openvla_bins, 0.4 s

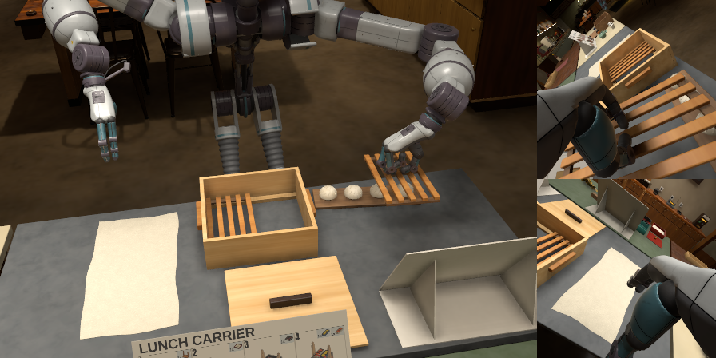R -465 -108 1719, 4 83 56, 20 54 -82, 119, tips 21 -14 152, 30 130 154, 6 130 155. L 373 -13 1662, 4 87 49, 99 -11 10, 2, tips 23 -40 134, 27 -70 136, 9 -56 79. Base. Camera 1125, -4 -83 -56

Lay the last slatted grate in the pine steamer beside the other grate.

128 128 128 128 128 128 255 128 128 128 128 128 128 128 128 128 52 129 132 120 130 127 0 128 128 128 128 128 128 128 128 128 128 128 128
